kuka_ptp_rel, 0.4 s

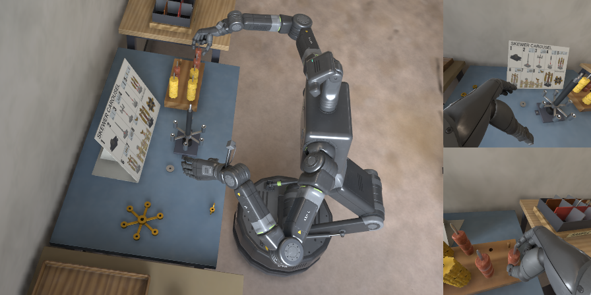R joints 90 79 -76 95 77 -50 59, 578 -436 151, 25 43 -87, 87 -50 0, 25, tips 15 19 124, 15 75 126, 6 43 74, -10 40 66, -21 39 60. L joints 49 68 -20 125 76 -63 71, 484 218 216, 12 -69 -72, -99 -17 0, 96, tips 15 12 123, 21 -106 124, 4 -106 125, -13 -107 122, -28 -104 102. Torso joints 185. Base. Camera 463 1163 1626, -3 -58 -81, -99 -11 11

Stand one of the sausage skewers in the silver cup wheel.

R: PTP_REL {A1 0.14, A2 -0.12, A3 0.10, A4 0.24, A5 -0.23, A6 -0.31, A7 0.38}
R: GRIP(20.6)
R: SET_thumb({thumb_x -0.1, thumb_y 4.1, thumb_z 0.0})
R: SET_index({index_x 0.1, index_y -4.8, index_z -0.1})
